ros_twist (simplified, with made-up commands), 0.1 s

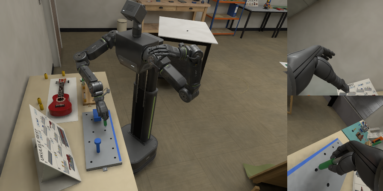R 459 164 959, 0 -1 -100, 27 96 -1, 12, tips 13 27 105, 20 52 105, 6 51 106, -9 36 47, -18 35 43. L 312 383 1432, 56 -63 -53, -66 4 -75, 81, tips 13 10 103, 18 -89 104, 3 -90 105, -11 -90 102, -24 -88 86. Base. Camera 1039 948 1844, -62 -52 -58, -69 72 9

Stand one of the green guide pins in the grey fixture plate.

right_twist: {linear: {x: 0.002, y: -0.002, z: -0.033}, angular: {x: 0.00, y: 0.00, z: 0.00}}
right_gripper: {position: 0.000}
right_thumb: {thumb_x: 0.000, thumb_y: 0.000, thumb_z: 0.000}
right_index: {index_x: 0.000, index_y: 0.000, index_z: 0.000}
right_middle: {middle_x: 0.000, middle_y: 0.000, middle_z: 0.000}
right_ring: {ring_x: 0.000, ring_y: 0.000, ring_z: 0.000}
right_little: {little_x: 0.000, little_y: 0.000, little_z: 0.000}
left_twist: {linear: {x: 0.000, y: 0.000, z: 0.000}, angular: {x: 0.00, y: 0.00, z: 0.00}}
left_gripper: {position: 0.081}
left_thumb: {thumb_x: 0.000, thumb_y: 0.000, thumb_z: 0.000}
left_index: {index_x: 0.000, index_y: 0.000, index_z: 0.000}
left_middle: {middle_x: 0.000, middle_y: 0.000, middle_z: 0.000}
left_ring: {ring_x: 0.000, ring_y: 0.000, ring_z: 0.000}
left_little: {little_x: 0.000, little_y: 0.000, little_z: 0.000}
cmd_vel: {linear: {x: 0.000, y: 0.000}, angular: {z: 0.00}}
